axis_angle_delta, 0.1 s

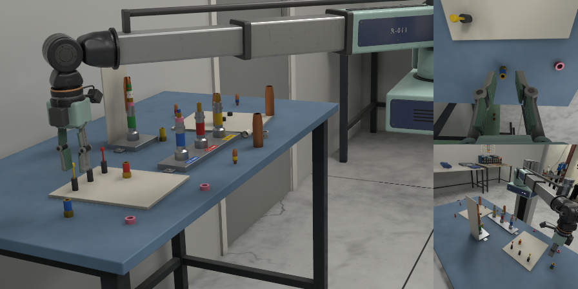R 669 697 944, 0 -1 -100, -100 -6 0, 30. Camera -205 1782 1388, 43 -85 -29, -90 -44 -5

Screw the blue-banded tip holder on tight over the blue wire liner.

position: 0.5 3.0 -2.7; rotation: 0.10 0.00 0.99 5.4
